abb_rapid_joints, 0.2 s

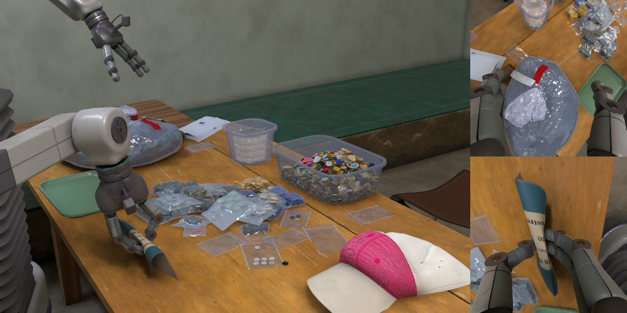R joints 30 46 -51 128 24 -83 -136, 485 -191 45, 16 5 -99, -94 -29 -17, 0, tips 0 -20 144, 12 -2 145, -12 -2 145. L joints 64 119 -79 126 -52 22 -138, 474 425 239, 45 -32 -84, -44 -89 10, 126, tips 0 76 145, 12 -74 147, -12 -74 147. Torso joints 45. Camera 549 -1233 590, 11 93 -34, 99 -13 -4
T_ROB_R: MoveAbsJ [30.0,46.4,-51.4,127.7,23.8,-83.3,-136.4], vmax, fine, tool0;
T_ROB_R: g_MoveTo 0.4;
T_ROB_R: Set_thumb [0.0,-19.7,143.7];
T_ROB_R: Set_index [11.5,-2.3,145.3];
T_ROB_R: Set_middle [-11.5,-2.3,145.2];
T_ROB_L: MoveAbsJ [64.5,119.3,-79.0,126.2,-51.7,21.9,-138.5], vmax, fine, tool0;
T_ROB_L: g_MoveTo 126.1;
T_ROB_L: Set_thumb [0.0,75.5,145.3];
T_ROB_L: Set_index [11.5,-74.1,146.7];
T_ROB_L: Set_middle [-11.5,-74.2,146.7];
Set_torso [45.3];

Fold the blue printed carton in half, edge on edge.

T_ROB_R: MoveAbsJ [23.3,50.5,-51.8,129.3,12.1,-70.9,-133.6], vmax, fine, tool0;
T_ROB_R: g_MoveTo 0.0;
T_ROB_R: Set_thumb [0.0,0.5,135.3];
T_ROB_R: Set_index [11.5,-18.2,135.6];
T_ROB_R: Set_middle [-11.5,-18.4,135.9];
T_ROB_L: MoveAbsJ [64.4,119.3,-79.0,126.1,-51.7,21.9,-138.5], vmax, fine, tool0;
T_ROB_L: Set_thumb [0.0,74.9,145.7];
T_ROB_L: Set_index [11.5,-73.8,146.9];
T_ROB_L: Set_middle [-11.5,-74.8,146.5];
